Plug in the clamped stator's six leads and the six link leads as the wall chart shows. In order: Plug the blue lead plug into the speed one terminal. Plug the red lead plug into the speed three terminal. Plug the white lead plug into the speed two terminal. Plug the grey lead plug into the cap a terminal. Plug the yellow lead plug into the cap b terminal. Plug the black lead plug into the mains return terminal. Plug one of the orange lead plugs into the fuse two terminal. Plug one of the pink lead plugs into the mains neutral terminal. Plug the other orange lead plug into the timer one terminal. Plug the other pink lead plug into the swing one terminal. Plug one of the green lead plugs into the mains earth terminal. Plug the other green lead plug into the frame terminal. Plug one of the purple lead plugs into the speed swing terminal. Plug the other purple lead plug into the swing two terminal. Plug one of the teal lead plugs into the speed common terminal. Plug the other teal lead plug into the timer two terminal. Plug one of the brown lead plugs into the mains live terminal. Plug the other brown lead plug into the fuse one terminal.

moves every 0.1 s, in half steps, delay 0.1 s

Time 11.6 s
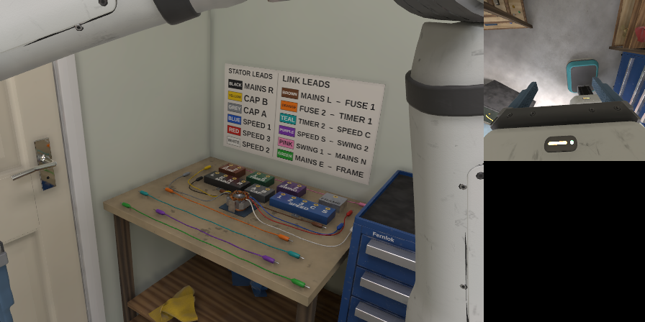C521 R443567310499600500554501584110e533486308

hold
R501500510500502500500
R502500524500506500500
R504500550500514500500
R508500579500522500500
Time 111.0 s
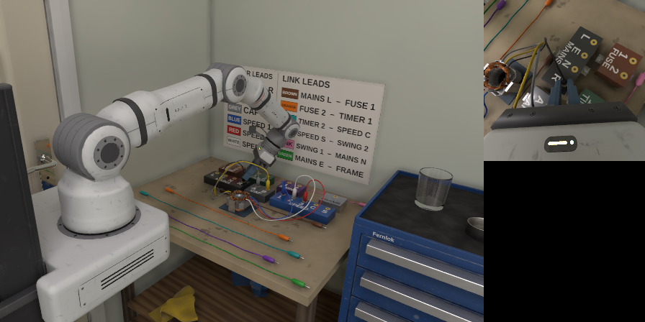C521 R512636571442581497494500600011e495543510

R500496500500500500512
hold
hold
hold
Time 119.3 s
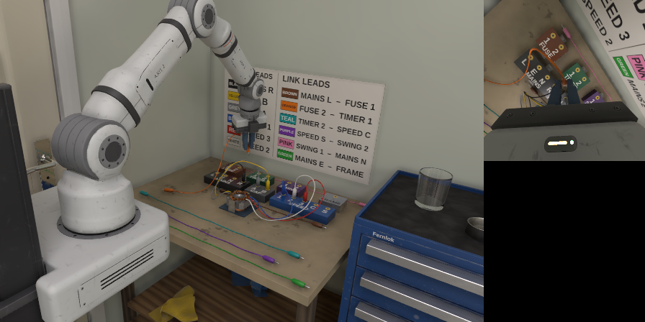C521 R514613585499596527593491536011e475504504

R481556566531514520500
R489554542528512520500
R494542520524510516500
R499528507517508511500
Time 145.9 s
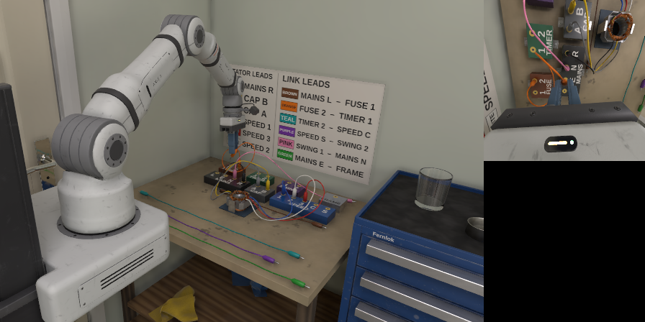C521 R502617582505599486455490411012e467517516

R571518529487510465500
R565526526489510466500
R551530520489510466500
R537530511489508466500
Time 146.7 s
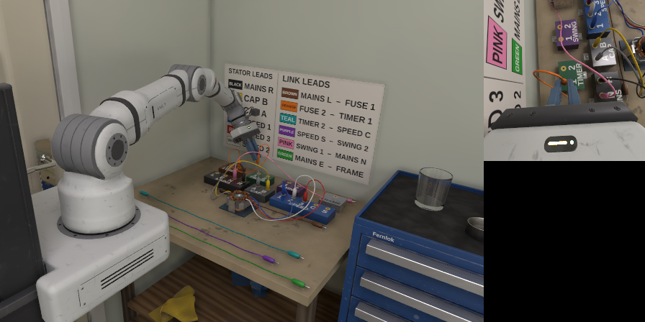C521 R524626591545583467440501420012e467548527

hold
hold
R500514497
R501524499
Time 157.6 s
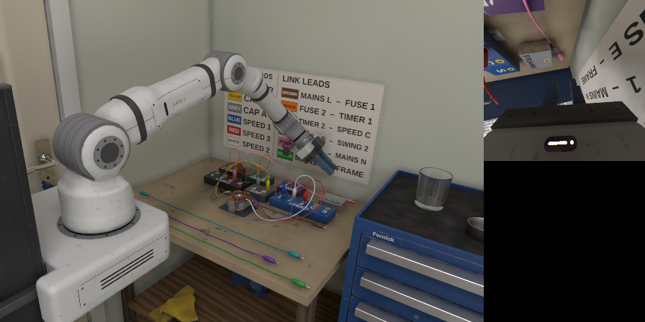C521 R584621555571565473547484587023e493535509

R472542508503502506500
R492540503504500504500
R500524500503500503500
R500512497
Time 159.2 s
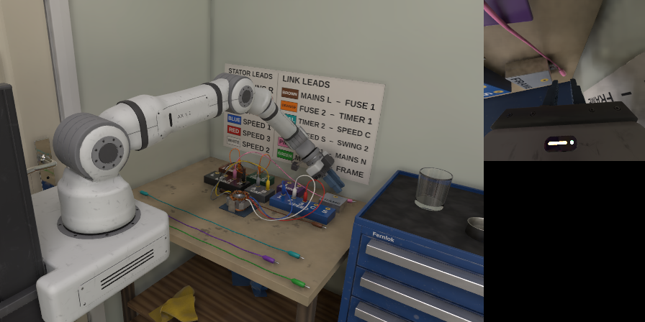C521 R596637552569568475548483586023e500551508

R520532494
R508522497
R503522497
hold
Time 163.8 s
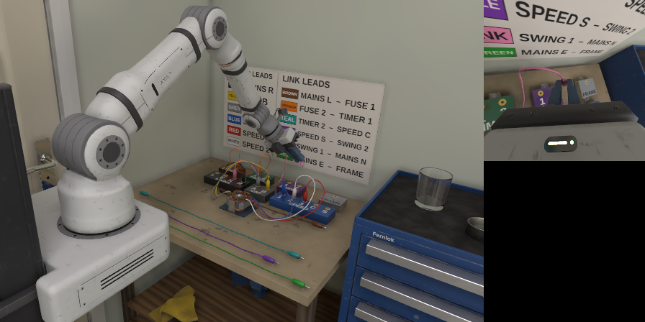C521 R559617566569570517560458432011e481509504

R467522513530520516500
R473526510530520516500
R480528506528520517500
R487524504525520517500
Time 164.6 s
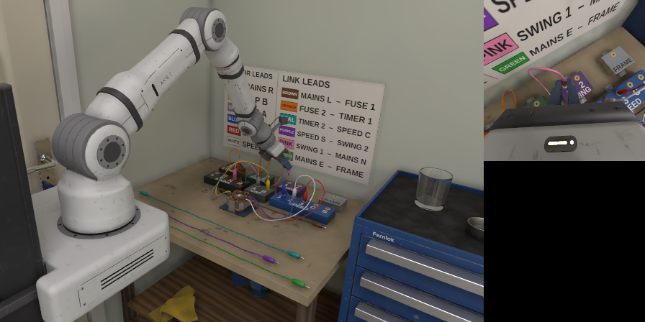C521 R551625570561575527543498410011e481510505

hold
R500498500
hold
R500500500
R500512500503500497500
R500522500503500494500
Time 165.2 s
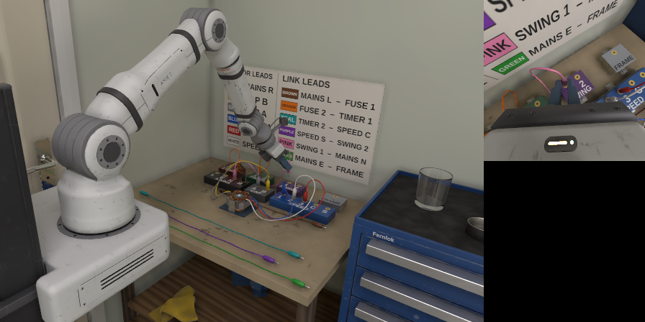C521 R550625570560575527541500409011e481510505

R500522500
R501516501
R504512501
R507510501
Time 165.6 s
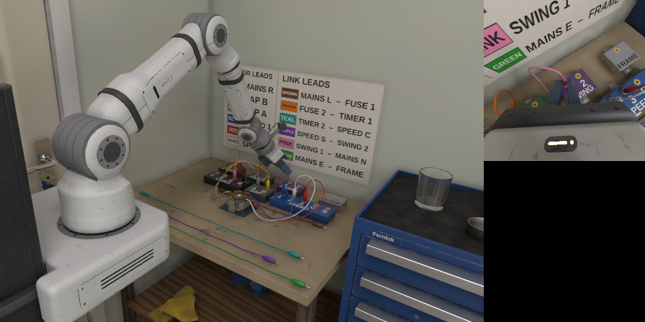C521 R550630570562573528541500409011e482514507

R508508503
R507508501
R503510500
R500512500
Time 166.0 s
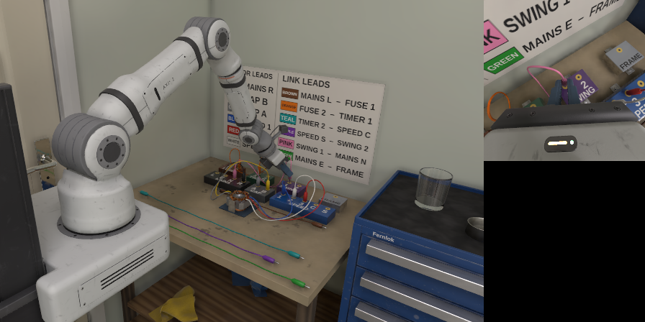C521 R552632570562573528541500409011e483516507

R499516501
R497520500
R497524500
R497528500
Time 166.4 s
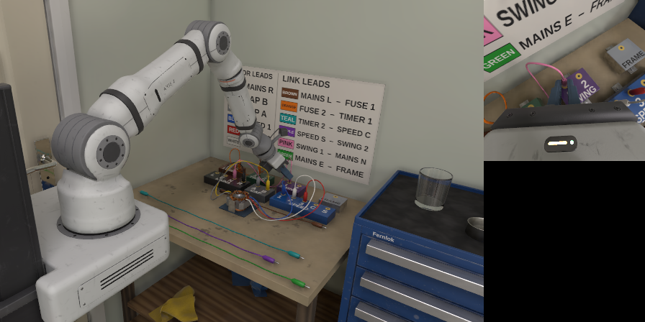C521 R552634570563573528541500409011e483518508

R500526500500500503500
R500518500
R500510500
R500502500
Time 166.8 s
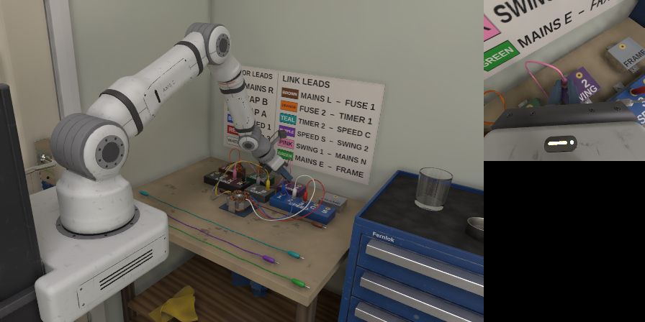C521 R552635570564572529541500409011e484519509

R500498500
R500494500
hold
hold
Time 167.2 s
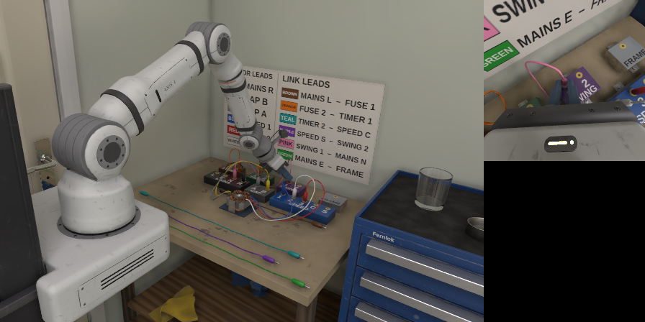C521 R552635570562573528541500409011e484518508

R499494501501500499512
hold
hold
hold
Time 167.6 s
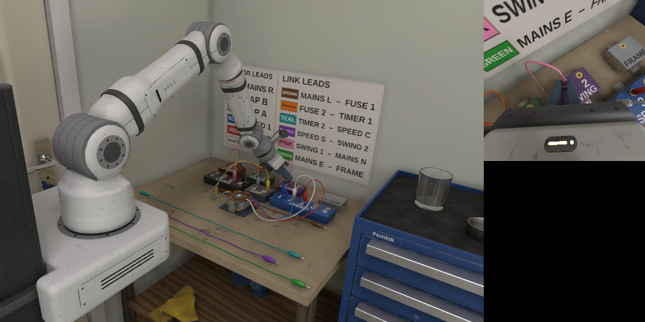C521 R552635570562573528541500409011e484518508

R497500497
R487488493
R473474487
R458456480
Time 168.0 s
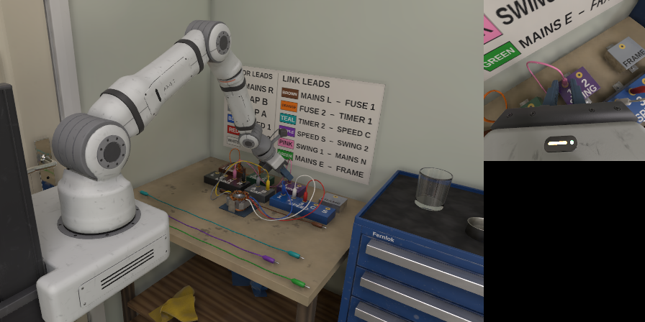C521 R551634570562573528541500409023e483517508

R448446476499502501500
R449448477497504506500
R455460477491504511500
R449474474489508520500
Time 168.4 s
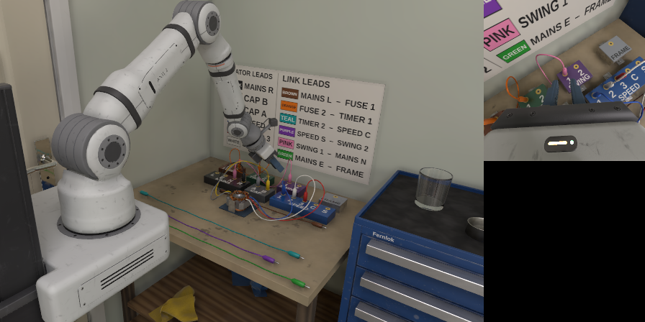C521 R542625566562573528540501408023e476505504

R436482470486512528500
R425488467486514531500
R421494466486514534500
R420500464486516534500
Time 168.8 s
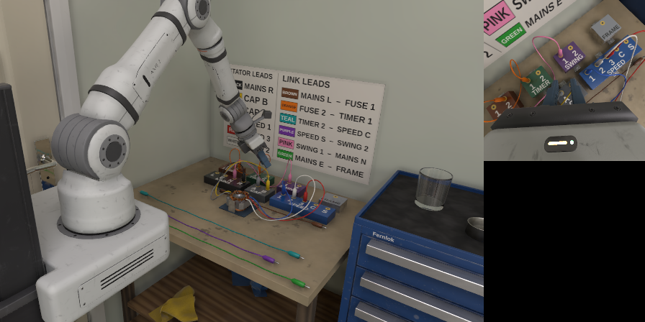C521 R528619560549586516533499406023e470497500

R420500467486518534500
R418500466484520532500
R418500466484520532500
R418500463484520532500
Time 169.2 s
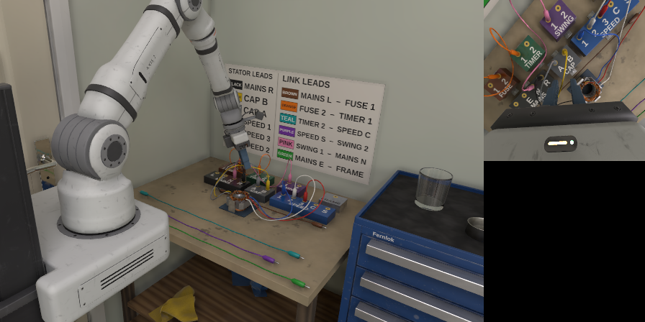C521 R511619553528596502522496402023e466493498

R420500464484520532500
R420500464484522530500
R418500466484522530500
R418500466483522531500
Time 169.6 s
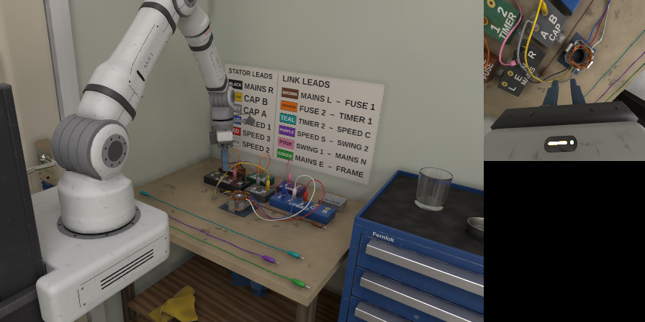C521 R494619545505599489509489401023e464491497

R420500467484520532500
R420500467487520532500
R418500469489522531500
R418500469491522531500
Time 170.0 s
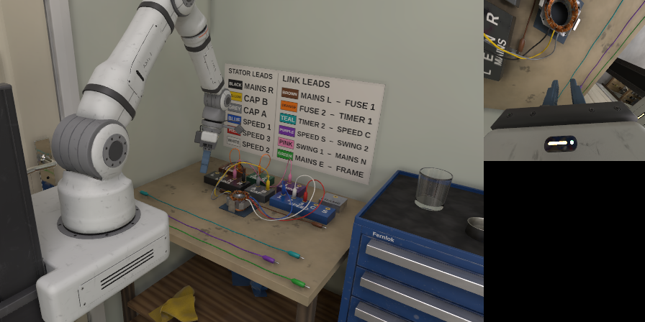C521 R478619540483597481499480402023e463491498

R419500470493522533500
R419500473497524534500
R419502473501524533500
R419504476504524530500
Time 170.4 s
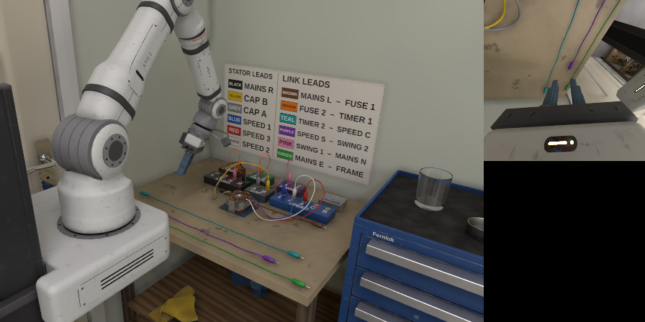C521 R459619533455588481487473404023e463491497

R421504477508526528500
R421506480513528527500
R422508481514528526500
R424516483515528521500
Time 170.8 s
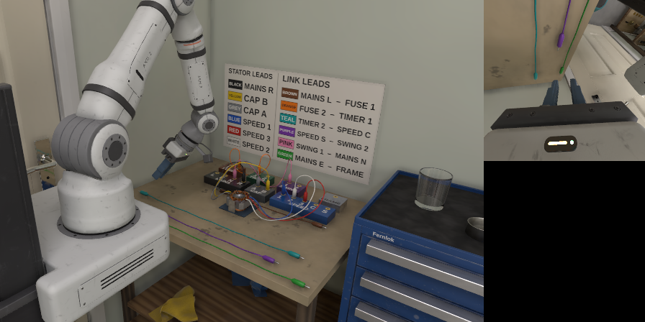C521 R442620528436577497475475406023e463490497

R428522487520530517500
R439534493521530513500
R450544501524530510500
R466548508525530506500
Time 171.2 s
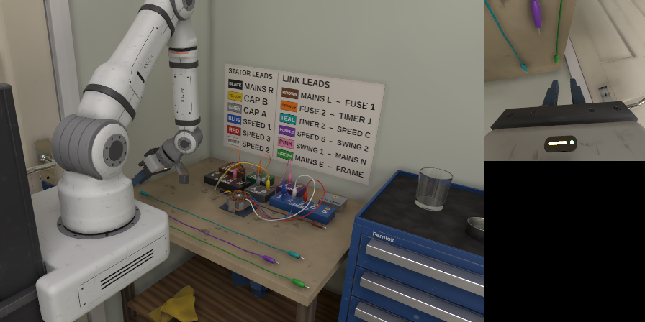C521 R428624526429568518461482410023e463494501

R484544513524530502500
R494532511518524499500
R500520508514516497500
R500508506508508497500
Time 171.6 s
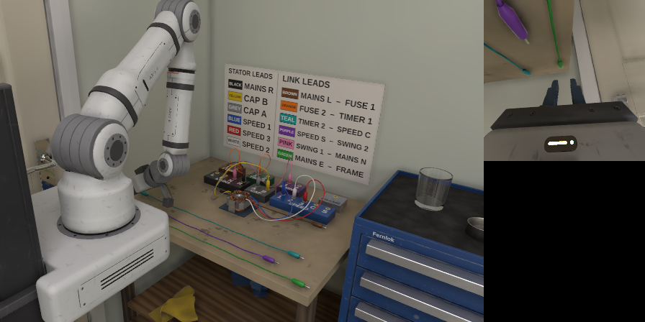C521 R422634527434560545442496419023e465507511

hold
hold
R500500500
hold
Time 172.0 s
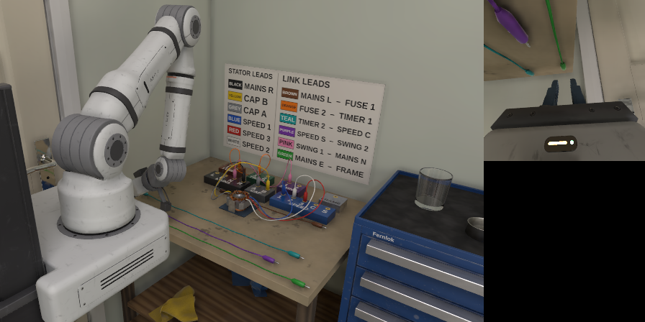C521 R422635528436559550439500421023e465509513

R494506506
R487514510
R482526513500498500500
R484534513500496500500
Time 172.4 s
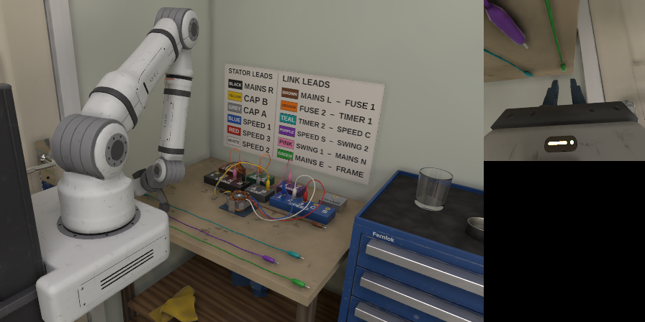C521 R421637529436559550439500421023e463511514

R491534508500496500500
R496530504
R497520500501498501500
R499512499
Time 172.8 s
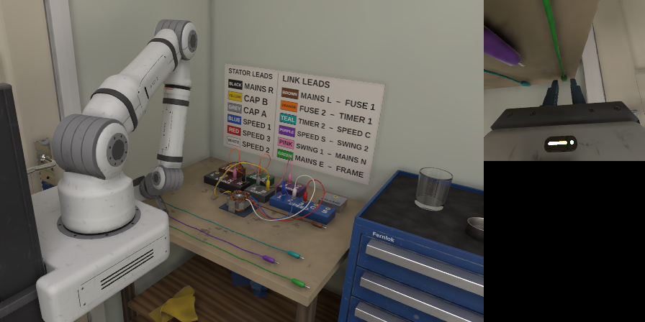C521 R418644531435559548441500419023e462518519

R500506500500500500500
hold
hold
R500498500500500500477
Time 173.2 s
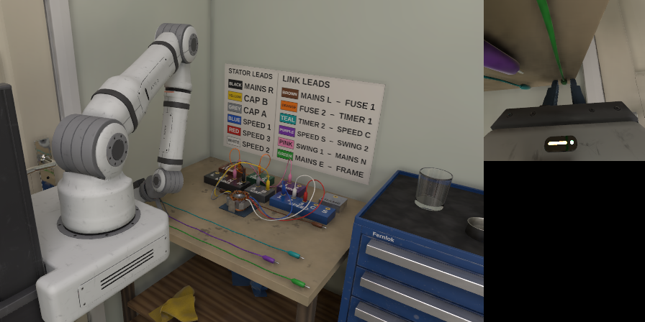C521 R418645531434558548441500419023e462521520

hold
hold
hold
hold
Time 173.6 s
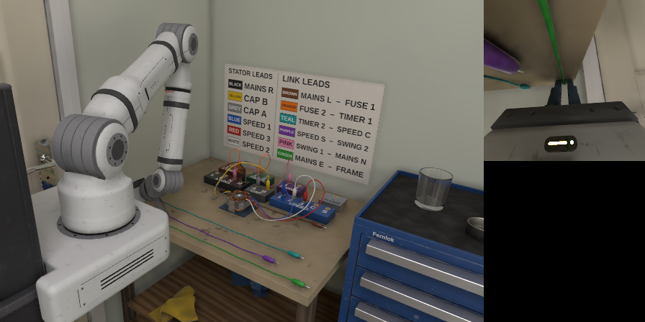C521 R418645531434558548441500419011e462520520

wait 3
R500492500
R503480500
R507464504497498494500
R513450507496494487500
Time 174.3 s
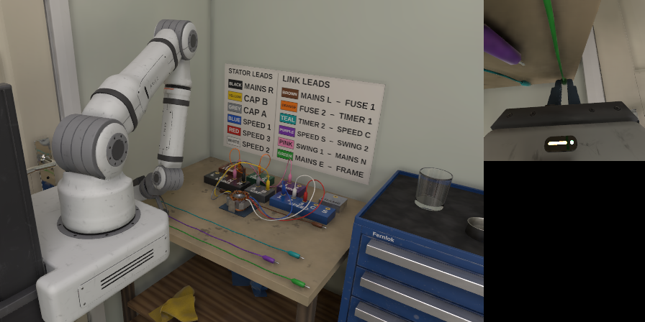C521 R418642531435559548441500419011e462518519

R523442514494490477500
R535442521492488469500
R547446530489488466500
R552454536489488466500
